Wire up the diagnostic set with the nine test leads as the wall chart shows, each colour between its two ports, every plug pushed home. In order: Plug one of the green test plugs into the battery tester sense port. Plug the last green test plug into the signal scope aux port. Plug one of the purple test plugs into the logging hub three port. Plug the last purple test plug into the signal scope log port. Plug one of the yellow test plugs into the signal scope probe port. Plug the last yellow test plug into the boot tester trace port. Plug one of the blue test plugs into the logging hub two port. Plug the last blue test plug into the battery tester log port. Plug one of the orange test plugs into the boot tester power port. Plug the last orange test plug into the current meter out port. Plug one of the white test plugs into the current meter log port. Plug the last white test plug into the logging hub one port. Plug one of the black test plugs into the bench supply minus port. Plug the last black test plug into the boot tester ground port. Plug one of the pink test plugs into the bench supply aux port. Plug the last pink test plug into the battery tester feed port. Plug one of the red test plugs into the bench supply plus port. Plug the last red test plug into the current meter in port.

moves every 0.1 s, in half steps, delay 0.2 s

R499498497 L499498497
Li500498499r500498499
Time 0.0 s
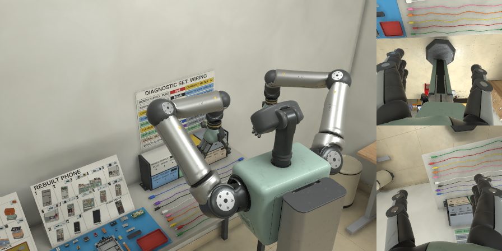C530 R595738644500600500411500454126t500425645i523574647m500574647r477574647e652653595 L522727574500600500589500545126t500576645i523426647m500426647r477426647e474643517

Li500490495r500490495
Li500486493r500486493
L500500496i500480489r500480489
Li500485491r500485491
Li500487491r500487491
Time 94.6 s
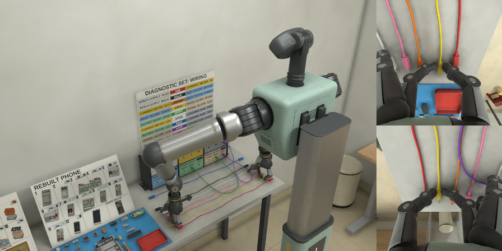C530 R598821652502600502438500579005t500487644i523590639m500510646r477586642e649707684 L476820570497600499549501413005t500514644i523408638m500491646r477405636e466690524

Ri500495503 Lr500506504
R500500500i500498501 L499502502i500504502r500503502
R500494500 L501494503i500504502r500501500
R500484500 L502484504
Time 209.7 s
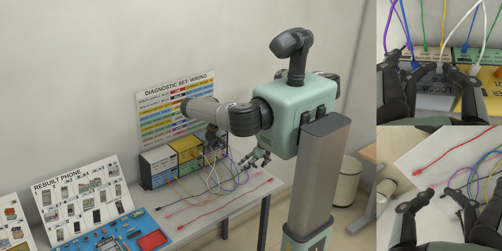C530 R588794643497598517401500485017t500481645i523602629m500517647r477602629e620688688 L528790683496598520413507451009t500515644i523422645m500488647r477422645e499686610

R504488505499508497500 L499496502
R508478513499518494500 L502496497t500478489m500535479
R508472520500526493500e489466505 L502498497t500492497m500513495
R511470522500532490500e482452505 Lt500501500m500501500
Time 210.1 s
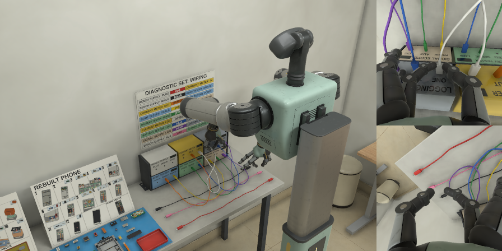C530 R589793644499599517401501489017t500481645i523602629m500517647r477602629e620687688 L528790683496598521413507451009t500514644i523422645m500488647r477422645e499686610

R514476522499534487500e489460505 Lm500500499
R514484522499534487500e502480504 L502496497t500501500m500500499
R513492523500536490500e503484502 L504488493m500500499
R512494525500536490500e496472502 L509476487t500502500m500498500
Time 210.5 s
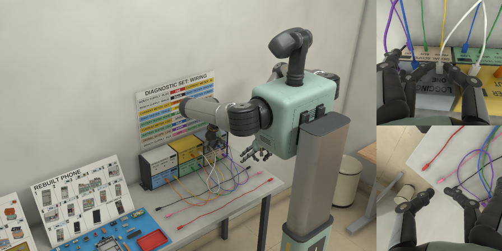C530 R592788649511598515401509512017t500481645i523602629m500517647r477602629e618679689 L528790683496598521413507451013t500517645i523422645m500486647r477422645e498686610

R510496524500534490500e494474501 L517462475t500506500i500492496m500493500r500492496
R511498522498534489500 L523454462t500505500i500484491m500494500r500486492
R513498521498534489500 L525452449498498499500i500483490r500484490
R513498523501536488500 L524454436498492499500t500498500i500482487m500502499r500481487
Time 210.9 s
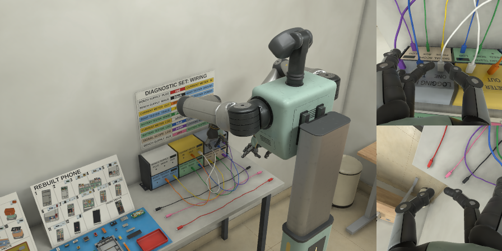C530 R594787655522597510409517538017t500481645i523602629m500517647r477602629e618674690 L530784679496598522413507451020t500520645i523419643m500482647r477419644e495684608

R512498525501534488500 L505472433500480500500t500496499i500489492m500508498r500487491e473486479
R512498525500534490500 L485488434499470502500t500499500i500492494m500502500r500492493
R512496525498532492500 L471500439497466501500t500499500m500503499
R513494523498528492500 L466506443497464501500m500498501
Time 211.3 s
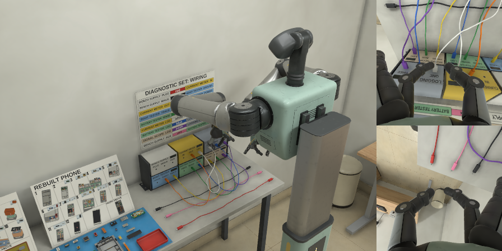C530 R597787661532595502424525560017t500481645i523602629m500517647r477602629e621674691 L533776666493597521419507442018t500519644i523399631m500484646r477399630e489680604

R511492520500522493500e503490502 L466506448497464501500r500496496e481488482
R510492514500518493500e497484501 L467506449498464499500r500496496e481484482
R505494506 L467506449498464499500r500496496e482490480
R500498500500502500500 L466508448497464501500r500496496e482484483
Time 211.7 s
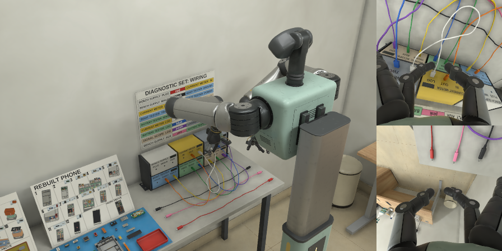C530 R600786666538593494439529574017t500481645i523602629m500517647r477602629e625674692 L525777654488598517437506422018t500519644i523397629m500484647r477401632e483680598

L467506449499466502500r500496496e484484484
R501498498 L469506450499466502500r500496496e484482484
L467506449497464501500e487480487
L466506450497464501500e485492480
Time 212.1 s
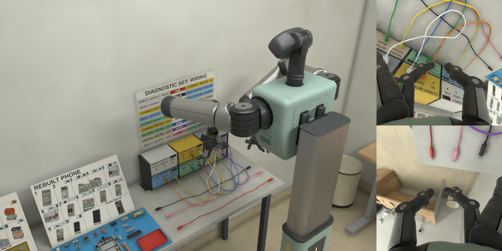C530 R600786666538592493441530575017t500481645i523602629m500517647r477602629e625672692 L517779642483598512464505407018t500519644i523397629m500483647r477401633e478675593

L467508449499464502500e480504472
L467506449499466502500r500496496e481506470
L467506449497466501500e481508468
L466508448497464501500e479508464
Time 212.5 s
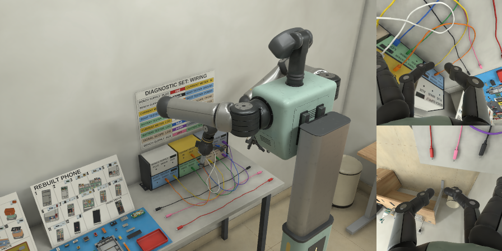C530 R600785666538592493441530575017t500481645i523602629m500517647r477602629e625672692 L510781632481598506487504401018t500519644i523397629m500483647r477402633e475674589

L465508445497464501500e477504460
L465508445499466502500r500496496e476502457
L465508445499470502500e479502457
L465506445499472502500
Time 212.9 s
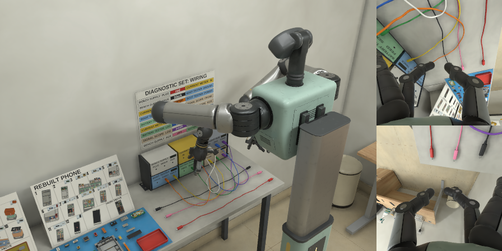C530 R600786666538592493441530575017t500481645i523602629m500517647r477602629e625672692 L501783619480598499517502402018t500519644i523397629m500483647r477402633e469676578

L470504455500476500500
L478504465500484500500r500496496
L489502480500492500500
hold
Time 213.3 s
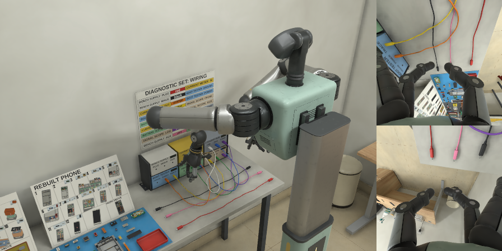C530 R600785666538592493441530575017t500481645i523602629m500517647r477602629e625672692 L495784610480598495534502406018t500519644i523397629m500483647r477402633e466676570

hold
Lr500496496
hold
hold
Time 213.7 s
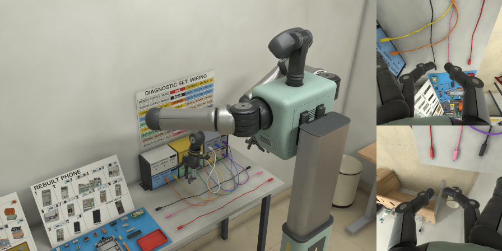C530 R600786666538592493441530575017t500481645i523602629m500517647r477602629e625672692 L494784609480598494536502407018t500519644i523397629m500483647r477402633e465676568

hold
R503500499 L503498499
Lr500496496
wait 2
B500504500
Lr500496497 B500514500
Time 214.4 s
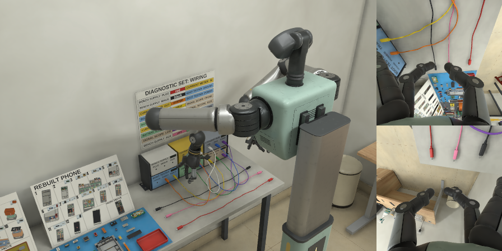C530 R600786666538592493441530575017t500481645i523602629m500517647r477602629e625672692 L494784609480598494535502407018t500519644i523397629m500483647r477403634e465676568

B501528499
B502541498
Lr500496496 B502550499
B501553499
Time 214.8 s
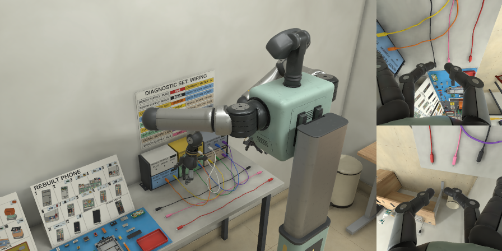C530 R592786661537592492441530575017t500481645i523602629m500517647r477602629e615672686 L486784604479598494535502406018t500519644i523397629m500483647r477401632e456676562

L499500497r500496497 B501550499
B502542499
L511494505499500502500 B501531499
Lr500499499 B500517499
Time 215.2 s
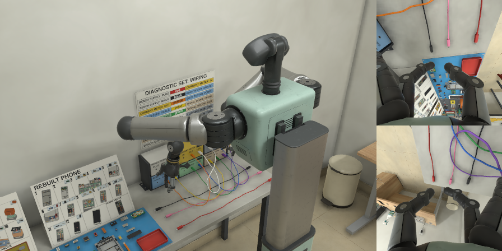C530 R571785648539592493442530576017t500481645i523602629m500517647r477602629e598672674 L465785591481598495535502406018t500519644i523397629m500483647r477399630e437676551

R509500504
hold
hold
hold
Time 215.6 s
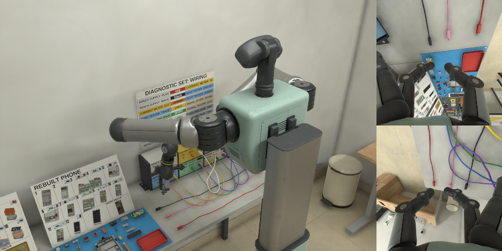C530 R570786647538592493442530576017t500481645i523602629m500517647r477602629e595672672 L463784590480598494535502406018t500519644i523397629m500483647r477398629e434676550

hold
hold
hold
hold
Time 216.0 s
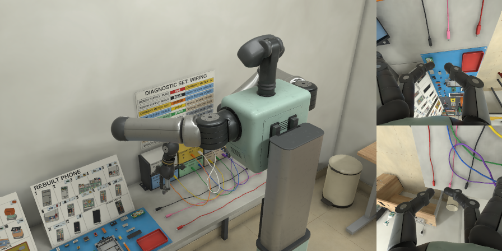C530 R569785646538592493442530576017t500481645i523602629m500517647r477602629e594672672 L463784590480598494535502406018t500519644i523397629m500483647r477398629e434676549

hold
hold
R521508512 L496520507
R541518525 L488546514
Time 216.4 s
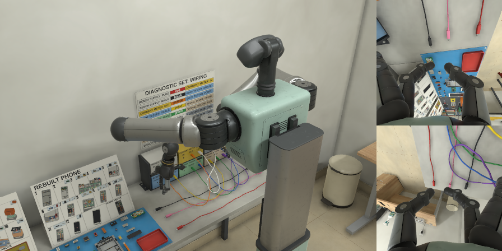C530 R570786646538592493442530576017t500481645i523602629m500517647r477602629e594672672 L463784590480598494535502406018t500519644i523397629m500483647r477398629e434676549

R553532533 L487562520
R555544537 L484568523
R556552535 L483572525
R554554534 L482572524e521536526
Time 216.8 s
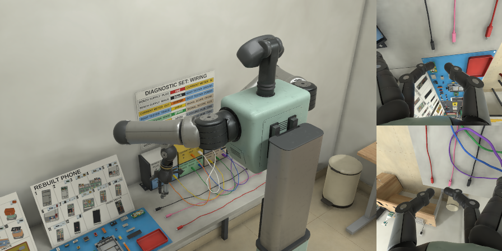C530 R579792653538592493442530576017t500481645i523602629m500517647r477602629e603675673 L460797594480598494535501406018t500519644i523397629m500483647r477398629e437684552

R553554533e541538496 L487560520
R551552532e548546493 L490544515
R547542527e539542492 L496522507
R536532522 L499506502
